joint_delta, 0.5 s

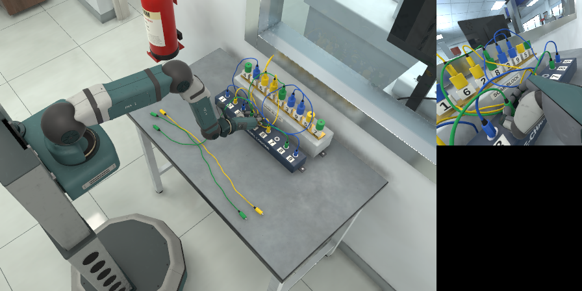R joints 12 85 84 -56 74, 721 -100 860, 78 43 -45, 47 -88 -2, 1, tips 20 36 105, 19 59 108, 6 45 63. Torso joints 805. Base. Camera -70 -766 2125, 38 42 -82, 73 -68 -1

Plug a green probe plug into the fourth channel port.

R499523476507502499t501521486i505478485m500500501 B500500500
